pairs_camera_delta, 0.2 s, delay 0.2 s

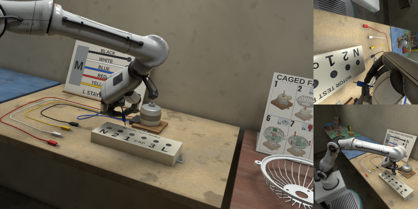R -115 35 996, 10 58 81, -99 13 3, 0, tips 24 54 154, 26 81 156, 9 64 89, -14 61 79, -31 60 72. Base. Camera 444, 13 -94 -33

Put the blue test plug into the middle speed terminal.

position x=+14 y=-2 z=-32 rotation rx=+12.1 ry=+8.3 rz=+8.5 grip=+1 thumb thumb_x=+3 thumb_y=+18 thumb_z=-9 index index_x=+3 index_y=-18 index_z=-10 middle middle_x=+0 middle_y=+0 middle_z=+0 ring ring_x=+0 ring_y=+0 ring_z=+0 little little_x=+1 little_y=-1 little_z=+0
